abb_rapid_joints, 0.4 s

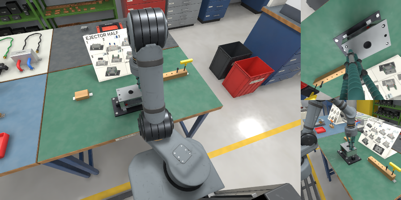R joints -24 31 19 116 -13 51 147, 520 30 125, 1 0 -100, -22 98 0, 11. Torso joints 775. Base. Camera 9 147 748, 54 -18 -82, -31 -95 0
MoveAbsJ [-24.3,30.9,19.1,116.5,-13.1,51.2,146.9], vmax, fine, tool0;
g_MoveTo 11.4;
Set_torso [775.3];
Set_base [0.0,0.0,0.0];

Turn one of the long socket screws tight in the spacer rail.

MoveAbsJ [-26.4,34.0,19.6,115.3,-13.4,52.1,161.6], vmax, fine, tool0;
g_MoveTo 26.4;
Set_base [0.0,0.1,0.0];
